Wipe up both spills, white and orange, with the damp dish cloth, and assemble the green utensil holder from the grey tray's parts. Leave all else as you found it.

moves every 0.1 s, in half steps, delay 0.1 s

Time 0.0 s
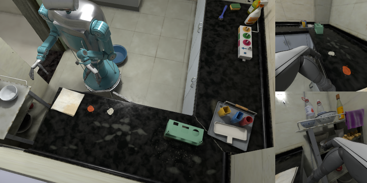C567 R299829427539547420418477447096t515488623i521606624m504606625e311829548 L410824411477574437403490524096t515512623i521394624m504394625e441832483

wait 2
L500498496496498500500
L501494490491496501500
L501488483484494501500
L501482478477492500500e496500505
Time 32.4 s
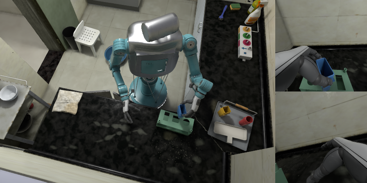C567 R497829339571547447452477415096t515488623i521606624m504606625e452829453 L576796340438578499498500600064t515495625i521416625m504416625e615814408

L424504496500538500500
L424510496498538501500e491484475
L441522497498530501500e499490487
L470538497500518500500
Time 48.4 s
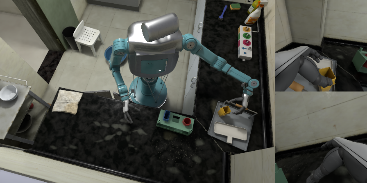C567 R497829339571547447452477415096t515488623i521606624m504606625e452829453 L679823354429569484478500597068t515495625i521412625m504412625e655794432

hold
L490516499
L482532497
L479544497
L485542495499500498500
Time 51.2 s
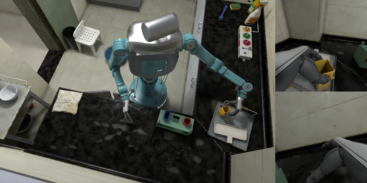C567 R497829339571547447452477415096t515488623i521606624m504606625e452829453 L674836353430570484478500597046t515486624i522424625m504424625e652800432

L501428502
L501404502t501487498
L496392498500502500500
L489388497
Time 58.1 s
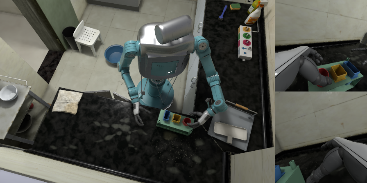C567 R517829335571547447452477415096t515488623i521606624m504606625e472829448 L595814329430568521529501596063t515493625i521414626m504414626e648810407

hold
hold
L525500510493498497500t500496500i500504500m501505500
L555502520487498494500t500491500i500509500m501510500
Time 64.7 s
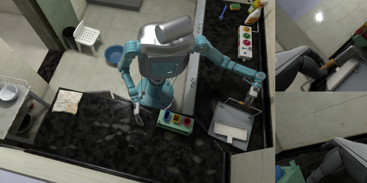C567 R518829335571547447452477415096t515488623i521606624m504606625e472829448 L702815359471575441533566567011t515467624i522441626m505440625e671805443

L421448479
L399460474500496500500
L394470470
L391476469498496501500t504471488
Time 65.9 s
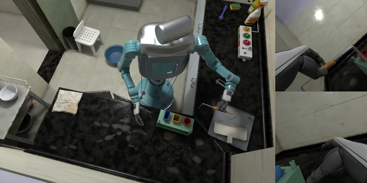C567 R518829335571547447452477415096t515488623i521606624m504606625e472829448 L638797341476576439527566571011t515467624i522441626m505440625e657818445

L391476469e453524435
L391476469500496500500t505471488e444522429
L392476471500496500500e438518428
L392476471e430514426
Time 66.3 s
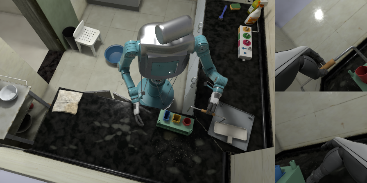C567 R518829335571547447452477415096t515488623i521606624m504606625e472829448 L616792335477575438524566571011t516467624i522441626m505440625e646822430

L392476471501496502500
L391476469
L391476469500496500500e431492435
L392478471498496501500e456480438
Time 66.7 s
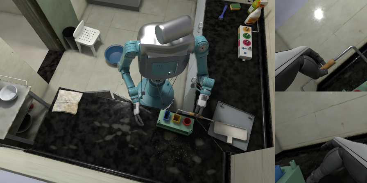C567 R518829335571547447452477415096t515488623i521606624m504606625e472829448 L593787328478575438522566572011t516467624i522441626m505440625e630823415

L395484471498496501500e479472440
L405510472500496500500e493474455
L417536476501496502500i497520491e503482475
L452554487e516496499
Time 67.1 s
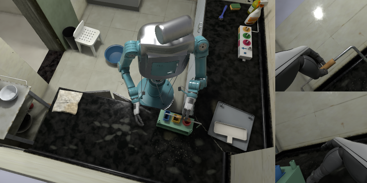C567 R518829335571547447452477415096t515488623i521606624m504606625e472829448 L573788323480575437519566573011t516467624i521441626m505440625e627818406

L483556496e519508519
L500536500i502520492m500506498
L501514502
hold
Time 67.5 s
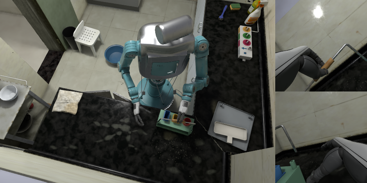C567 R518829335571547447452477415096t515488623i521606624m504606625e472829448 L570796322479575437518566573011t517467625i522441626m504441625e629819408

hold
hold
L500494500498500497500
L500490500496500493500
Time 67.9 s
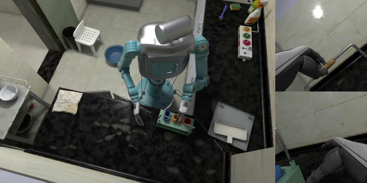C567 R518829335571547447452477415096t515488623i521606624m504606625e472829448 L571796322480575437519566573011t517467625i524441626m504440625e630819408

L498496501494500490500
L499504503494500490500
L499506503496500493500
hold
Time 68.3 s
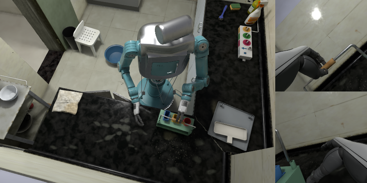C567 R518829335571547447452477415096t515488623i521606624m504606625e472829448 L571796322485574434523567570011t517467625i524441626m504440625e630819409

hold
Li495520491m500508497
hold
L500500500498496501500
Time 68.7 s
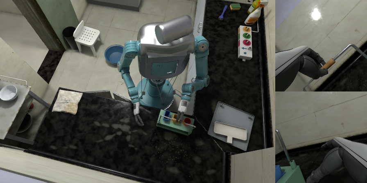C567 R518829335571547447452477415096t515488623i521606624m504606625e472829448 L571796322485574434523568570010t517467625i516441625m504443625e630819409

L500500500498490504500i503519492m501505497
L500500500499490503500
Lt501471487i503520492m501503498
L500498500500498500500
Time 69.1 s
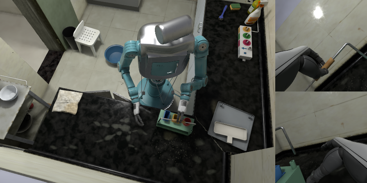C567 R518829335571547447452477415096t515488623i521606624m504606625e472829448 L571796322487573433518568571011t517466624i522440626m505441625e627820410

hold
Lt502473488i500521491m500507497
hold
L500498500499506498500
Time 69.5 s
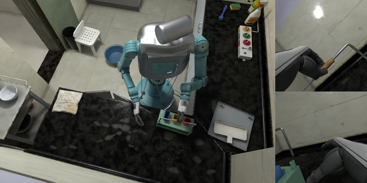C567 R518829335571547447452477415096t515488623i521606624m504606625e472829448 L571796322487573433518568571011t516466624i520440626m505440625e627820409

L501498502498512497500
L501500502495514496500
L501502502497514495500
hold
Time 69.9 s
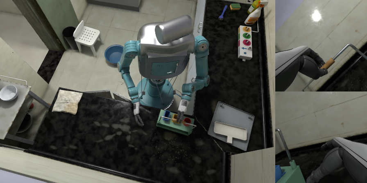C567 R518829335571547447452477415096t515488623i521606624m504606625e472829448 L570796323484572433526569567011t516466624i521440626m505440625e632819409

hold
hold
L498504501498500504500
L498510501494498506500
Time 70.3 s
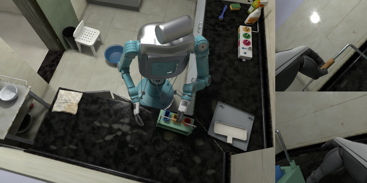C567 R518829335571547447452477415096t515488623i521606624m504606625e472829448 L570796323482572432527570567011t516466624i521440626m505440625e633819410

L498514501
L500514500498498501500
hold
hold
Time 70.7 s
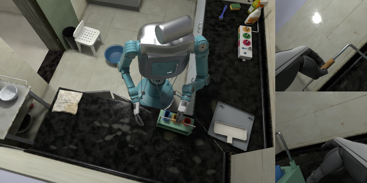C567 R518829335571547447452477415096t515488623i521606624m504606625e472829448 L570799323482570431525571566011t516466624i521440626m505440625e632821413

hold
L500510500
L500522500
L500530500
L500528500
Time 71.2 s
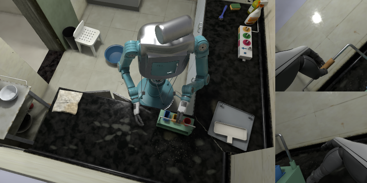C567 R518829335571547447452477415096t515488623i521606624m504606625e472829448 L570801323482570431525571566011t516466624i521440626m505440625e632822415

L500526500
L500526500
L500516500
hold
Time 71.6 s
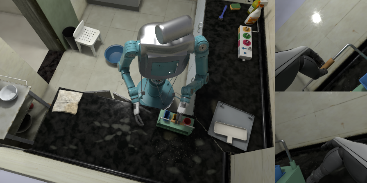C567 R518829335571547447452477415096t515488623i521606624m504606625e472829448 L570805323482569430525572565011t516465624i521439626m505439625e632823417

L499508498t502475490i499523490m500509497
L499504498
hold
hold
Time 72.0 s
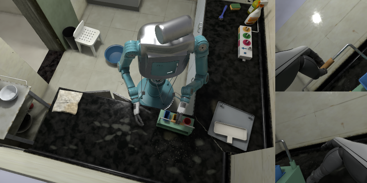C567 R518829335571547447452477415096t515488623i521606624m504606625e472829448 L570805323482569430525572565011t515465624i518439626m505439625e632823417

L502504499t502480492i501517493m500507497
L502502499t501493498i501506498m500502499
Lt500501500i500499500m500499500
Lt500501500i500499500m500499500
Lt500502500i499499500m500498500
Lt500502500i499498500m500498500
Lt500506500i500495500m500494500
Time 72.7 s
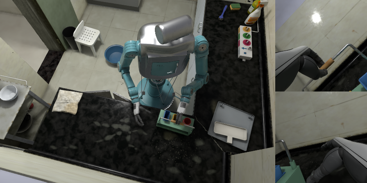C567 R518829335571547447452477415096t515488623i521606624m504606625e472829448 L570805323482570431525571566016t515468624i518436626m505436625e632823417

L500498500t500511500i501489499m500488500
L501486509i502491499m500490500
L503472517i502495499m500495500
L507458526i502500500m500501500e514492492
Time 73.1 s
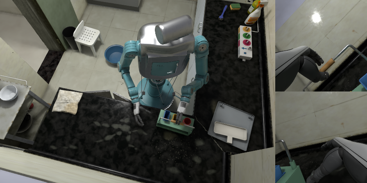C567 R518829335571547447452477415096t515488623i521606624m504606625e472829448 L571803324482570431525571566036t514478624i520427625m504426626e632823416

L507448531e513490487
L506452529e509490487
L506466520e505494490
L504482510t501500500
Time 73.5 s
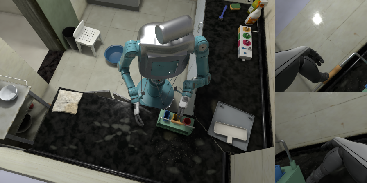C567 R518829335571547447452477415096t515488623i521606624m504606625e472829448 L572793330482570431525571566035t514478624i521428625m504428625e634821414

L502494503
hold
hold
hold
hold
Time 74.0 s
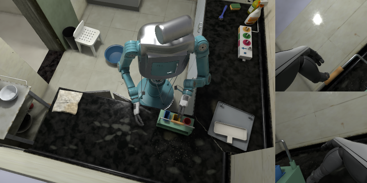C567 R518829335571547447452477415096t515488623i521606624m504606625e472829448 L572793330482570431525571566035t515478624i521428625m504428625e634821414

B500500499
B500504490
B501511474
B503519456
B504525444
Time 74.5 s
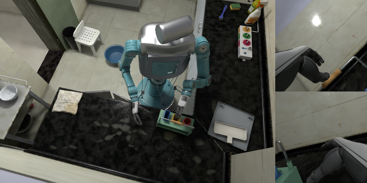C567 R513829337567547442446477419096t515488623i521606624m504606625e475829453 L567793329477570432530571564035t515478624i521428625m504428625e635821408

B505527438
B505526439
B504523447
B502517460
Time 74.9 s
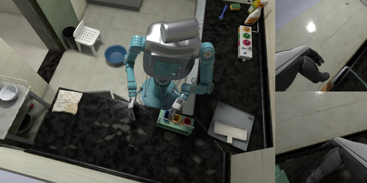C567 R503829345556547431432477430096t515488623i521606624m504606625e487829466 L555793327466570437540571557035t515478624i521428625m504428625e635821392

B501509478
hold
hold
hold
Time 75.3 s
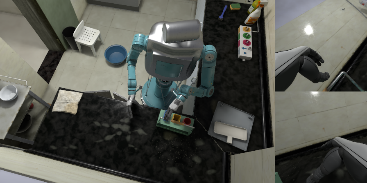C567 R501829347553547429430477433096t515488623i521606624m504606625e489829468 L552793327463570439543571556035t515478624i521428625m504428625e635821389

hold
hold
hold
L500476500504492502500t500506500i500494500m500494500
L503454498508482502500t500510500i500491500m500490500
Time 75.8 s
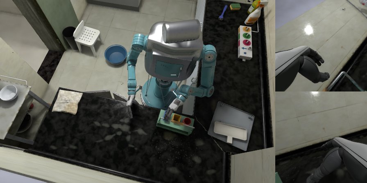C567 R501829346553547429430477433096t515488623i521606624m504606625e489829468 L552791327464570439541571557037t515479624i521427625m504427626e633821388

L528452492512474504500i500491500
L558468487515470505500
L581494482517466504500
L586518479517464504500
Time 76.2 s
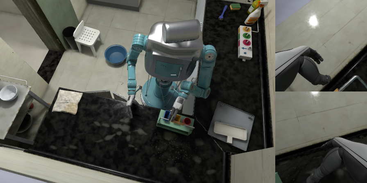C567 R501829347553547429430477433096t515488623i521606624m504606625e489829468 L563785324474575440526566571054t515488624i521418625m504418626e627819385

L587532477518464506500
L588534478516466507500e525508517
L588534478515466505500e527506516
L588534478517466504500e523506514
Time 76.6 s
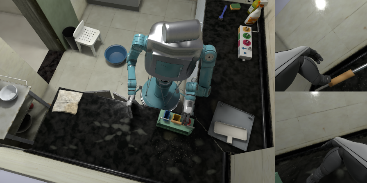C567 R501829347553547429430477433096t515488623i521606624m504606625e489829468 L581792320485582444504557582055t515488624i521418625m504418626e632821389

L587534477517466504500e517504513
L587534477517464504500e515504509
L588534478517464504500
L588534478517466504500
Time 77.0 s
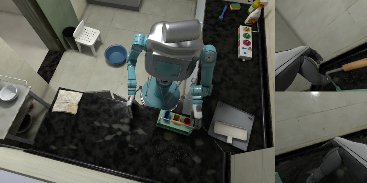C567 R501829347553547429430477433096t515488623i521606624m504606625e489829468 L600799315495588452481546586055t515488624i521418625m504418626e635822392

L587534477517466504500
L588536475516464507500
L589534477516464507500
L589534477517466504500e516492492
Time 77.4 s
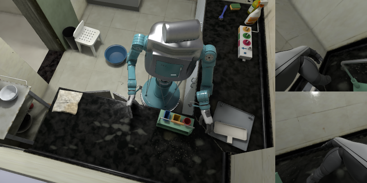C567 R501829347553547429430477433096t515488623i521606624m504606625e489829468 L619807311502593462457535583055t515488624i521418625m504418626e637822392

L588534475517466504500e518488487
L588534475517466504500
L587534477517466504500
L588534478515466505500
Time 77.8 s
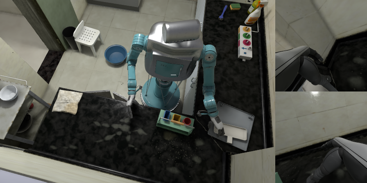C567 R501829347553547429430477433096t515488623i521606624m504606625e489829468 L637814306507597475437523574055t515488624i521418625m504418626e640820389

L589534477515466505500
L589534477517466504500
L588534475517466504500
L588536475515466505500
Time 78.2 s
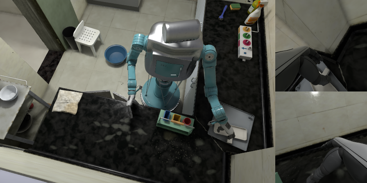C567 R501829347553547429430477433096t515488623i521606624m504606625e489829468 L656821302507599489420512558055t515488624i521418625m504418626e642815383

L589538477515466505500
L585544478515466505500
L570556480515466505500
L556566484515468505500
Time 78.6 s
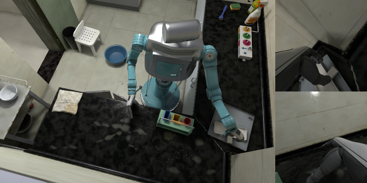C567 R501829347553547429430477433096t515488623i521606624m504606625e489829468 L673831298504600502407503538055t515488624i521418625m504418626e644808376

L532566492511476503500
L511554495507486500500
L499532498
L497512499500498500500
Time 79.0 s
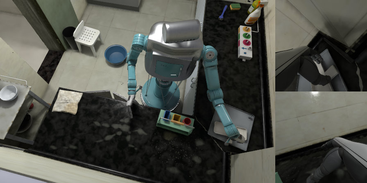C567 R501829346553547429430477433096t515488623i521606624m504606625e489829468 L677842297502600509403500526055t515488624i521418625m504418626e643804372

hold
L500500500
hold
L501510502
L501528502499500498500
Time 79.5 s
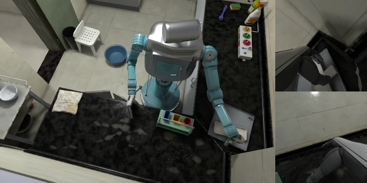C567 R501829347553547429430477433096t515488623i521606624m504606625e489829468 L677843297502600508403500526055t515488624i521418625m504418626e642804372

L501542502
L501548502
L501546502
L501540502
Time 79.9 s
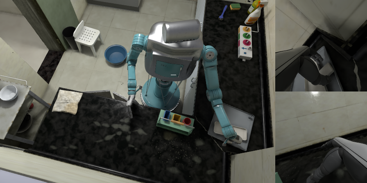C567 R501829347553547429430477433096t515488623i521606624m504606625e489829468 L678852298502600508403500526055t515488624i521418625m504418626e642806373

L500528500
hold
hold
hold
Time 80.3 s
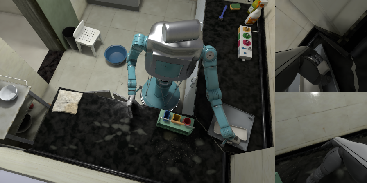C567 R501829347553547429430477433096t515488623i521606624m504606625e489829468 L678856298502600508403500526055t515488624i521418625m504418626e641806373

hold
Lt500496500i500503500m500503500
Lt500494500i500505500m500505500
Lm500505500
Lt500496500i500505500m500505500
Lt500496500i500505500m500505500
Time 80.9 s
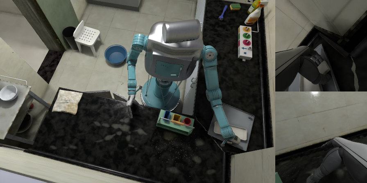C567 R501829347553547429430477433096t515488623i521606624m504606625e489829468 L678856298502600508403500526044t515483624i521423625m504423626e641806373

Li500505500m500505500
Lt500497500i500505500m500505500
Lt500497500i500505500m500505500
Lt500497500i500505500m500505500
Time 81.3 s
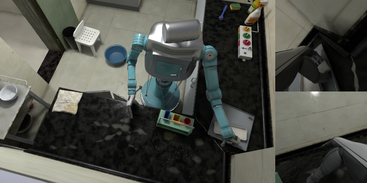C567 R501829347553547429430477433096t515488623i521606624m504606625e489829468 L678856298502600508403500526036t515480624i521428625m505428626e641806373

Lt500496500i500505500m500506500
Lt500499500i500501500m500501500
Lt501487498i500508498m500504498
Lt502474493i499515495m500507496
Lt503466488i499521492m500511495
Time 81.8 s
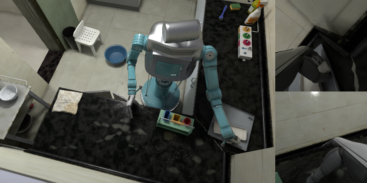C567 R501829347553547429430477433096t515488623i521606624m504606625e489829468 L678856298502600508403500526032t515479624i521432625m505431626e641806373

L500498500i499520493
L500484500t503467489i500522493m500512496
L500464500
L500446500
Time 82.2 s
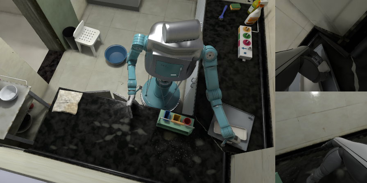C567 R501829346553547429430477433096t515488623i521606624m504606625e489829468 L678854298502600508403500526030t515477624i521432625m504432625e642806373

L500438500t503467488m500513495e512492497
L500440500
L503450501502500499500
L500470500
